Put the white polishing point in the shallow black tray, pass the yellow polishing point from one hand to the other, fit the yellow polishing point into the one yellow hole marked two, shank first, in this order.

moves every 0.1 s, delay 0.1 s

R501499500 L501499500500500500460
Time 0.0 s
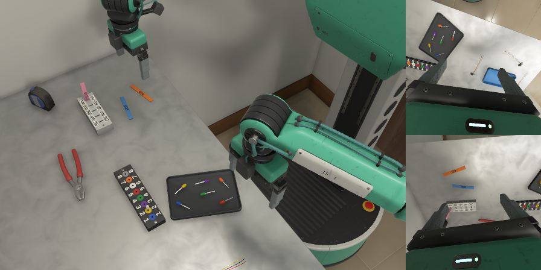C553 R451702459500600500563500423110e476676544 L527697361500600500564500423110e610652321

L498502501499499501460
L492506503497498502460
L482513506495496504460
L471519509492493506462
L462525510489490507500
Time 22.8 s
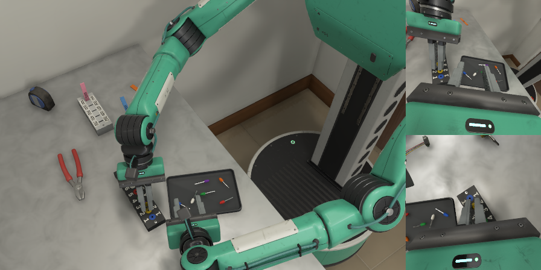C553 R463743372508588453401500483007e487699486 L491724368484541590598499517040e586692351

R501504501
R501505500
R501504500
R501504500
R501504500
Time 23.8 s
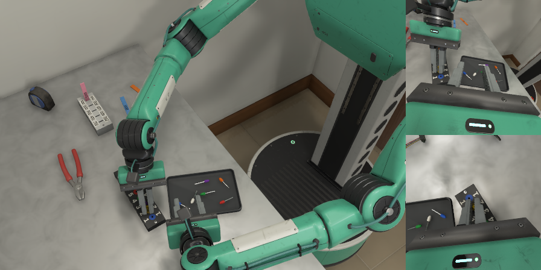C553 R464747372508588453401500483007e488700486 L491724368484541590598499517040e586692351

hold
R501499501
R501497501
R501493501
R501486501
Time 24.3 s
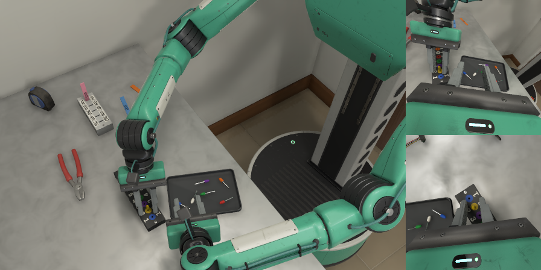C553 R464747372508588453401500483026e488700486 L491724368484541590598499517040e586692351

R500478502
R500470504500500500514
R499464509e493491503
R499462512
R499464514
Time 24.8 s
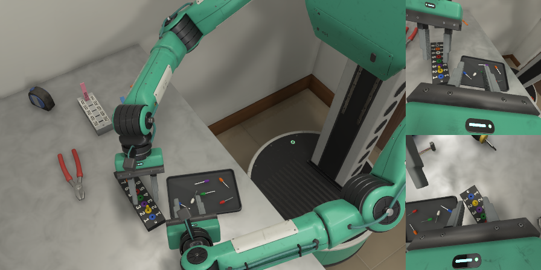C553 R463733374508588453401500483040e485697488 L491724367484541590598499517040e586692351

R498470513
R499479511
R500488507
R501494503
hold
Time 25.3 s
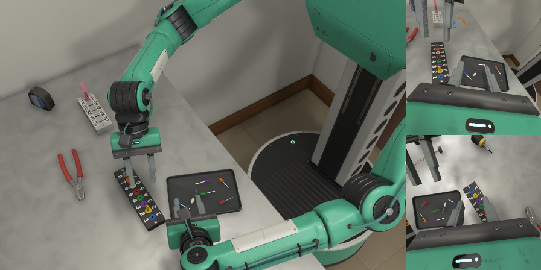C553 R462722379508588453401500483040e481693493 L491725368484541590598499517040e586692351

R501499500
hold
hold
hold
hold
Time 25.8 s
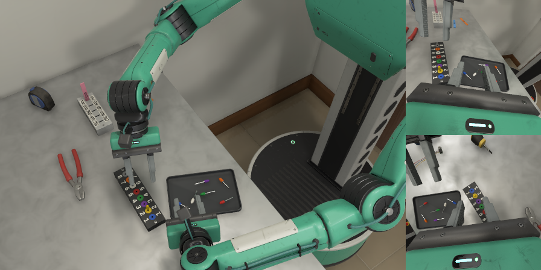C553 R462721379508588453401500483040e481693493 L491724368484541590598499517040e586692351

hold
hold
hold
hold
hold
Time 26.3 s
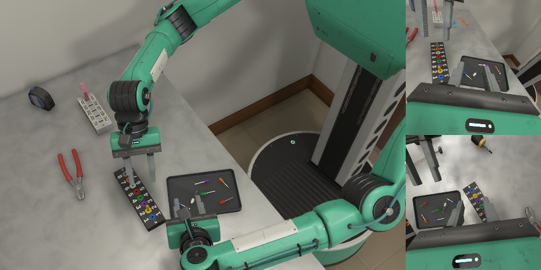C553 R462721379508588453401500483040e481693493 L491724368484541590598499517040e586692351

done
